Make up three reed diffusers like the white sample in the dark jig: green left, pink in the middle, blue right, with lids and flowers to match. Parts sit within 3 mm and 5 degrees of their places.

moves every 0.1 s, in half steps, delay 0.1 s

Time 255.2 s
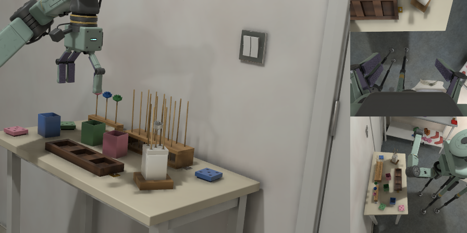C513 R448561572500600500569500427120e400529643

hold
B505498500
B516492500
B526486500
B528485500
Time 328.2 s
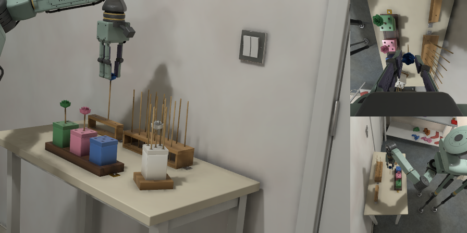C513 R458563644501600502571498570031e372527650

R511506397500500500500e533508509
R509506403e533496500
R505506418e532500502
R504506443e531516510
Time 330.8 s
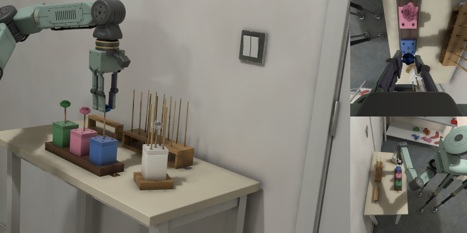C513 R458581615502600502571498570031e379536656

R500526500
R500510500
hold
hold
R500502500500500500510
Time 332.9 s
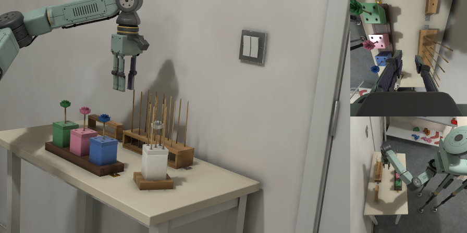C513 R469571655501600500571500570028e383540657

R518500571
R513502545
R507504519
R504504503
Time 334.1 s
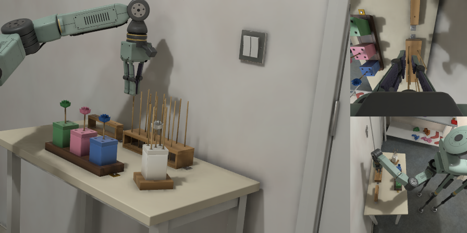C513 R473580672500600500571500570014e388544659

hold
R500502500
hold
hold
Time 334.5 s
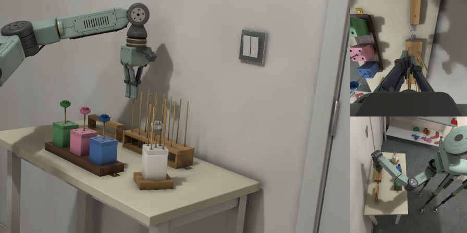C513 R473582672500600500571500570003e387546659

hold
hold
R500472500
R500446500
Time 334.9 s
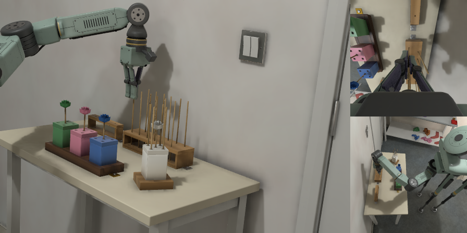C513 R473581672500600500571500570002e387546659

R499434498
R496434497
R478444486
R455454470
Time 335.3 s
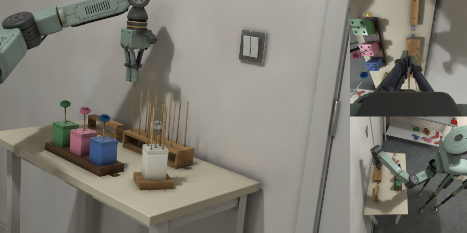C513 R472567671500600500571500570002e389539657

R434460454
R422460444
R419462432
R421470427
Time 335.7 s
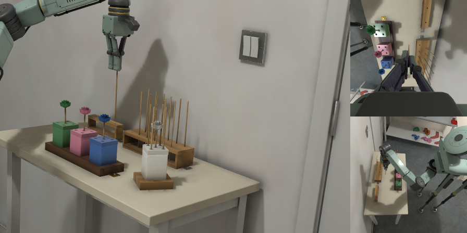C513 R455557658501600501571499570002e373534654

R417478429
R414488435
R406502452e413510479
R402514471e399502464
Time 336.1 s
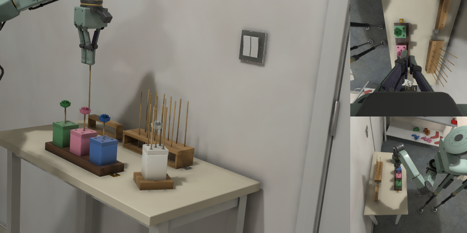C513 R439554646501600501572499570002e360533651

R418522490e413506466
R440524500e440516480
R470518503
hold
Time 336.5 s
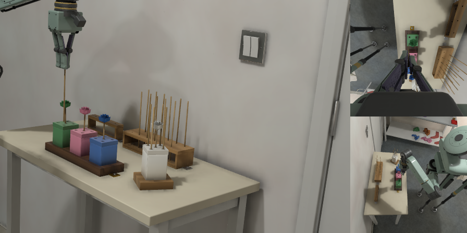C513 R423559644500600500571500570002e341536645

R500502500
hold
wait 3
R503502501
R506504504
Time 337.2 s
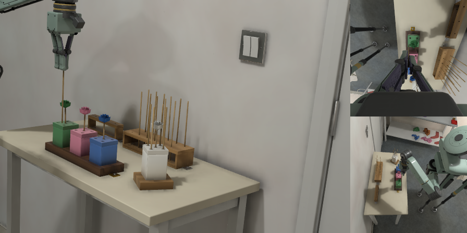C513 R423559644500600500571500570002e341536645

R507506506
R506508504
R504510503
R500510500
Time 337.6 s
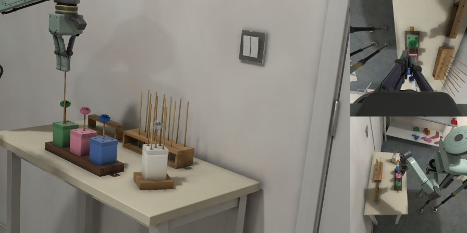C513 R424560645500600500571500570002e342537646

R500508500
hold
hold
R500504500
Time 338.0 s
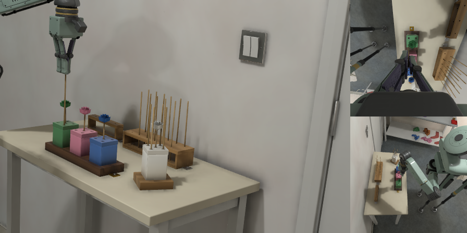C513 R424562645500600500571500570002e342537646

R498532501e482494486
R499562503e473500484
R499574503499500498500e478520495
R500570500
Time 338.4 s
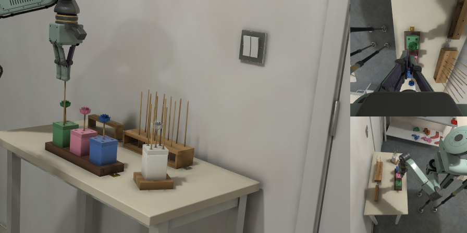C513 R424569645500600500571500570002e339537644

R500548500
R500526500
hold
R500502500
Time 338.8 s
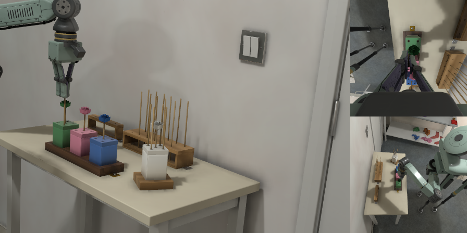C513 R424580645501600500571500570003e336542645

hold
hold
R500500500
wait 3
R500500500500500500510
R500500500500500500506
hold
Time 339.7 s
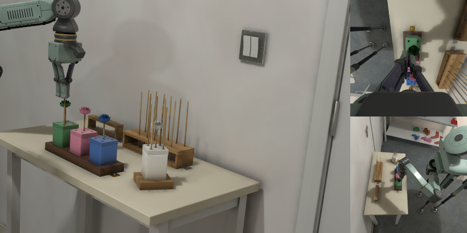C513 R424580645501600500571500570006e336542645

hold
R500492500
R500472500
R502458499
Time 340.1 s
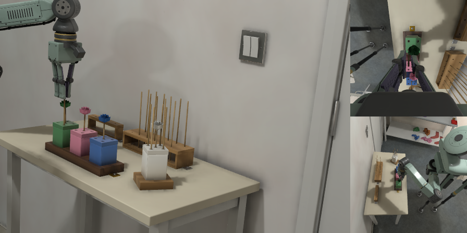C513 R424579645501600500571500570012e336542645

R508458503498500501503
R522464509
R549474519
R574482525
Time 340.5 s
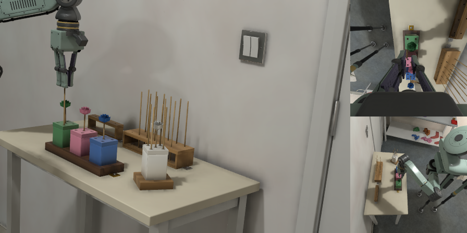C513 R426570646500600499571501570015e340538645

R587484529502500499500
R593488533
R590496535502500499500
R588504536
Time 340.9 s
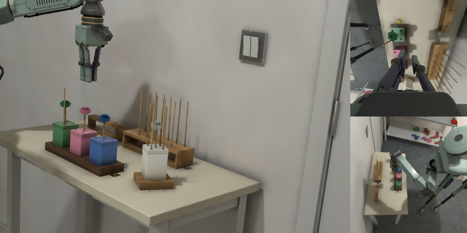C513 R447567653500600499572501570015e363532652

R592510536502500499500
R594514535
R595516537
R583516531
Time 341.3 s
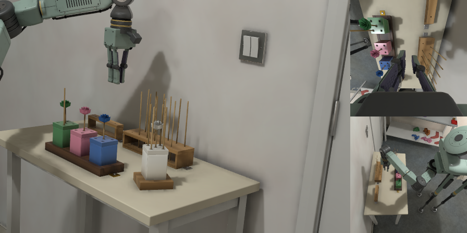C513 R464568660499600499572501570015e378533654

R565514525
R541512516
R520508508
R505504502
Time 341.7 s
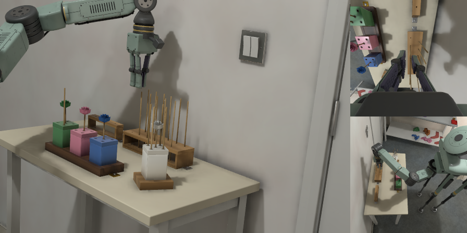C513 R479571665500600499572501570015e393535654

R500502500502500499500
hold
hold
R498520501
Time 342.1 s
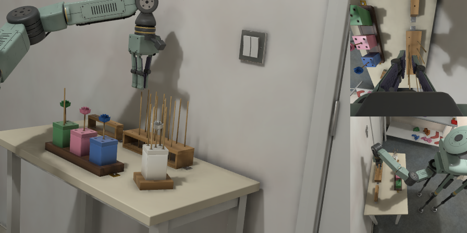C513 R479572665500600500572500570015e393535654

R498538501
R500544500
R500542500500500500485
R500526500
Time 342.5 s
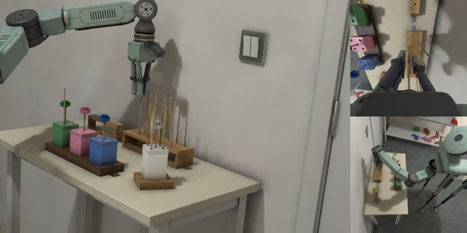C513 R479580665500600500572500570015e391539656

hold
R500502500
hold
hold
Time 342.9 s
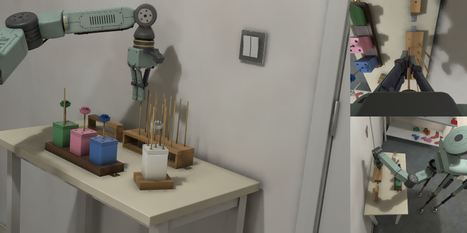C513 R479582665500600500572500570003e391539656

R500500500
hold
hold
R500474500
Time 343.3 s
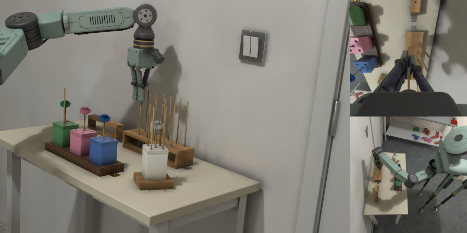C513 R479582665500600500572500570003e391539656

R500448500
R499434498
R495430498
R471436496
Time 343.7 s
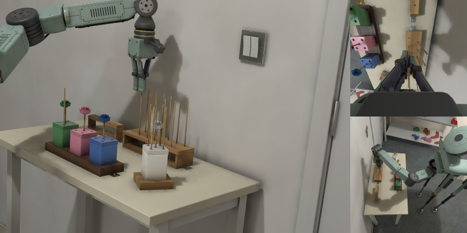C513 R479573665500600500572500570002e392535654

R446446493
R421456491e429474490
R406466489
R398472491
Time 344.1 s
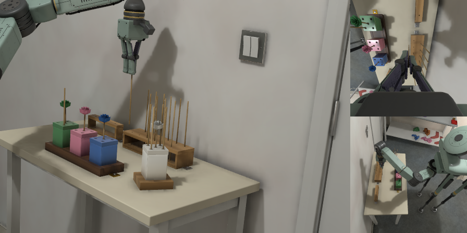C513 R468560664501600501572499570002e383529652

R395478493
R393482493
R392486492
R395492488
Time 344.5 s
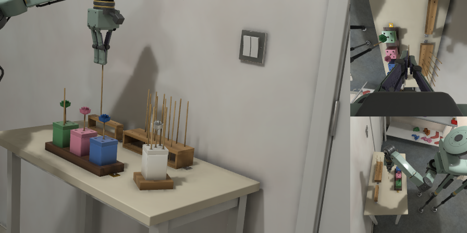C513 R446555662501600501572499570002e362528649

R397496483e414528483
R406504470
R420514458
R452524454
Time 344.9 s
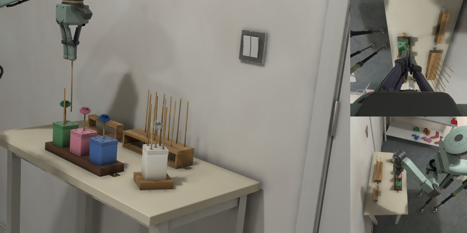C513 R424554658501600501572499570002e343533645

R480528458
R495520476
R499510494
hold
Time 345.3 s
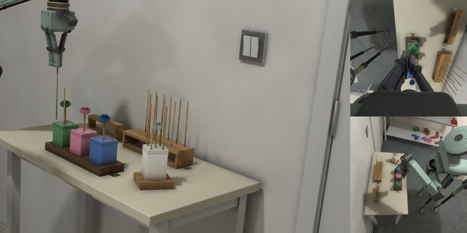C513 R417559650500600500572500570002e335536642

hold
hold
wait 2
R502502499
R505504502
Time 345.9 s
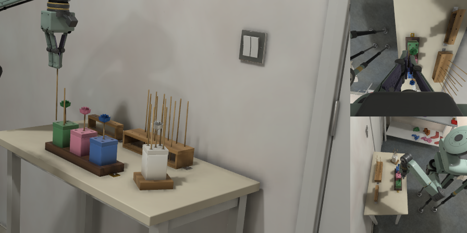C513 R417559650500600500572500570002e336536642

R509506505
R507506506
R504508503
R500510500
